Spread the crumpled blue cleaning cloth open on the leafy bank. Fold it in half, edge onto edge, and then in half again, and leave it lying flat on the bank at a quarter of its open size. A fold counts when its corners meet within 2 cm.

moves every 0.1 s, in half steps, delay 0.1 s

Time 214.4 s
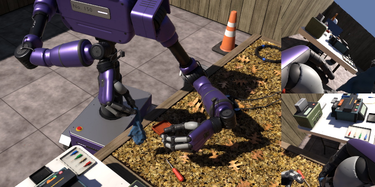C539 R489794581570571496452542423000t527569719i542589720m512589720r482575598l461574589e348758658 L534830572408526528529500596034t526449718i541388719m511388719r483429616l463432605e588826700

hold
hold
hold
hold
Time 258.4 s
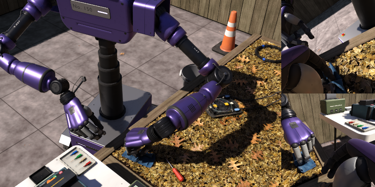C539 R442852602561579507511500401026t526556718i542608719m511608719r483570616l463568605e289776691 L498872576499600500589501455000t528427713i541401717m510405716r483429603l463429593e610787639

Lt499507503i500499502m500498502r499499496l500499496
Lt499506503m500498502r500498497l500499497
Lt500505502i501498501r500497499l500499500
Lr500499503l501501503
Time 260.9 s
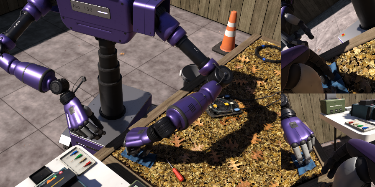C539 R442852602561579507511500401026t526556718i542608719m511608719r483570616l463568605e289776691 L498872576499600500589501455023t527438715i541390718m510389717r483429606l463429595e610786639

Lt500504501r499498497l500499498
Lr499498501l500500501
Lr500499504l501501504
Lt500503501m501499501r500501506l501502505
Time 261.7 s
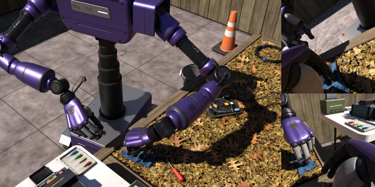C539 R442852602561579507511500401026t526556718i542608719m511608719r483570616l463568605e289776691 L498872576499600500589501455029t527444717i541390719m511387719r483428607l462430597e610786639

Lt500513501i501489501m500491501r500500504l501501504
Lt500512501i501491501m500494501r500500504l500500503
Lt500510501i501493501m500495501r500500503
Lt500509501r500501503
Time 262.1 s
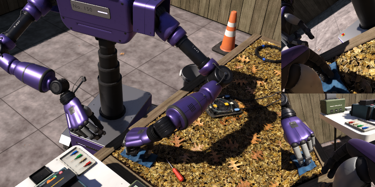C539 R442852602561579507511500401026t526556718i542608719m511608719r483570616l463568605e289776691 L498872576500600500589500455048t526454717i541381719m511379719r483429613l463432603e610786639

Lt500509501
L506504502t500509502i500495501
Lt499509502i500495501
Lt500509501
L506506502
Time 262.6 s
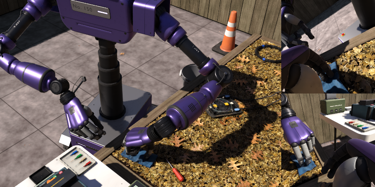C539 R442852602561579507511500401026t526556718i542608719m511608719r483570616l463568605e289776691 L498872576500600500589500455054t526457718i541377719m511376719r483430615l462432604e610786639

L506506500t500509501m500499500
Lt500505501
Lt500497500i500502500m500502500r500500499l501500499
Lt500491499i500505499m500505499r500500495l501499496
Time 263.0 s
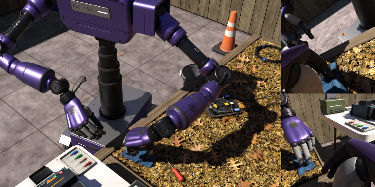C539 R442852602561579507511500401026t526556718i542608719m511608719r483570616l463568605e289776691 L498872576500600500589500455057t527459718i541376720m511376719r483430615l462432604e610786639

Lt501488498i500507499m500506499
Lt500491498r500500495l501499496
Lt500495499r500500495l501499496
Lm500501500r500499495l501499496
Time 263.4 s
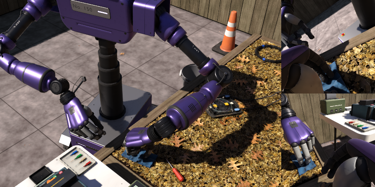C539 R442852602561579507511500401026t526556718i542608719m511608719r483570616l463568605e289776691 L498872576499600500589501455041t527449716i541381719m511382718r483430610l463431599e610786639

Lt500502501r499499495l501499496
Lr499499495l500499496
Lt500503501i500501500r499499496l500499497
L504498502t500504501r500498499l500499500
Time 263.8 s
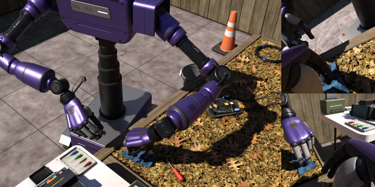C539 R442852602561579507511500401026t526556718i542608719m511608719r483570616l463568605e289776691 L498872576499600500589501455040t527449716i541382719m511382718r483429603l462429593e610786639

L504494502m500499500r500499503l501501503
L504484502m500499501r500500505l501502504
L502476502t500502501r500501505l501502504
L502476502t500506501i500496501m500496501l500501503
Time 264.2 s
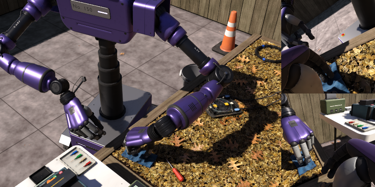C539 R442852602561579507511500401026t526556718i542608719m511608719r483570616l463568605e289776691 L499870576500600500589500455044t527452717i541382719m511382719r483429607l463430597e610785639

L502484502r500500504l500501503
L502492502t500504500m500497500r500500504l500500503
Li500499500l501500503
Lr499500504l501500503
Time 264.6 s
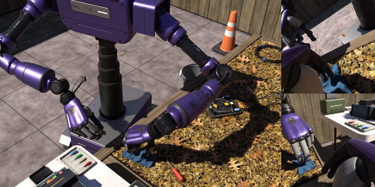C539 R442852602561579507511500401026t526556718i542608719m511608719r483570616l463568605e289775691 L499867576500600500589500455054t526458718i541378720m511378719r483429612l462431601e611784639

Ll501500503
L502498502t500496500i500504500m500504500r500501503l501501502
L506494500t500495500i500506500m500505500
L512490496t500495500m500505500
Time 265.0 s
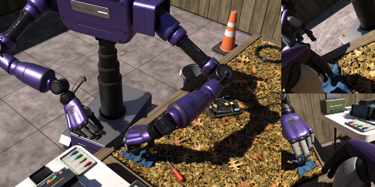C539 R442852602561579507511500401026t526556718i542608719m511608719r483570616l463568605e289776691 L499867575500600500589500455047t527455718i541382720m511381719r483430616l463432604e611783639

L520484492502500502500t500496500i500505500m500505500
L528480488502500504500i500502499m500502499r500500499
L534480486502500504500t500492498i500505499m500504499r500499496l500499497
L538486486502500502500t500499500i500501500m500501500r500499500l500499500
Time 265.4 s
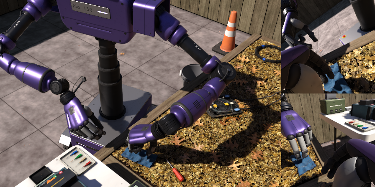C539 R442852602561579507511500401026t526556718i542608719m511608719r483570616l463568605e289776691 L503863573497600500589502455039t527451718i541386719m511385719r483430615l463432604e613781639

L542494484502500502500t500495499i500503500m500503500r500499498l500499498
L542502482504500502500t499503501i500498501m500500501r500500502l500500502
L540508482
L536510486502500500500i500498500
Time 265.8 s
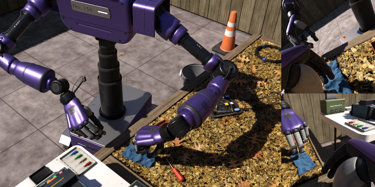C539 R442852602561579507511500401026t526556718i542608719m511608719r483570616l463568605e289775691 L511862569494600502589506455035t526448717i541387719m511387719r483429614l462431603e616778640

L530508490502500500500t500501500m500499500
L522504494
hold
hold
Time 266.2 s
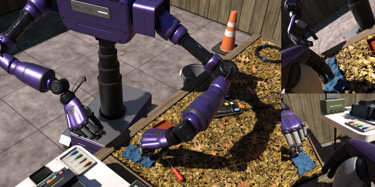C539 R442852602561579507511500401026t526556718i542608719m511608719r483570616l463568605e289776691 L517864567493600504589508455037t526450718i541386719m511386719r483429615l462431604e616778641

L500498502498500498500
hold
hold
L504504502
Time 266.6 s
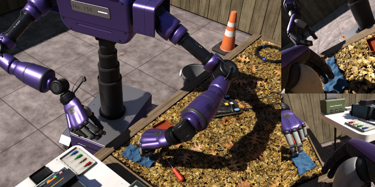C539 R442852602561579507511500401026t526556718i542608719m511608719r483570616l463568605e289776691 L516864567494600503589507455038t526450717i541386719m511386719r483429615l462431604e616778640

L504510502
L502516502
L500520502
L500524504
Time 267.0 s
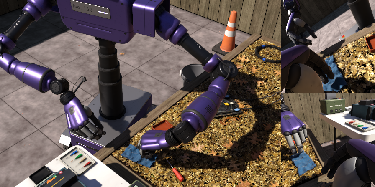C539 R442852602561579507511500401026t526556718i542608719m511608719r483570616l463568605e289776691 L517867566494600503589507455038t526450717i541386719m511386719r483429615l462431604e616779641

L502524504498500498500
L504520502
L502512500
L502506502
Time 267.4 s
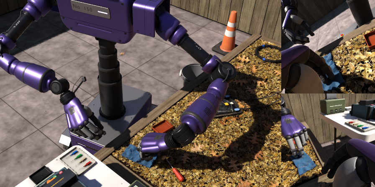C539 R442852602561579507511500401026t526556718i542608719m511608719r483570616l463568605e289776691 L517871566495600503589506455037t527449717i541386719m511386719r483429615l462431604e614781641

hold
L502506504
Lt499501501
Lt499499501i500503500m500504500
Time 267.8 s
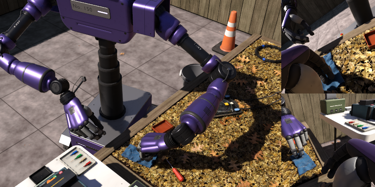C539 R442852602561579507511500401026t526556718i542608719m511608719r483570616l463568605e289776691 L517871566495600502589505455037t527449717i541386719m511386719r483429615l462431604e614781641

Lt499497500i500504500m500505499
L498506506500500500500t499495500i500504500m500506500
L496506506500500498500t499495500i500504500m500505500
L494504508498500498500i500504500m500504500
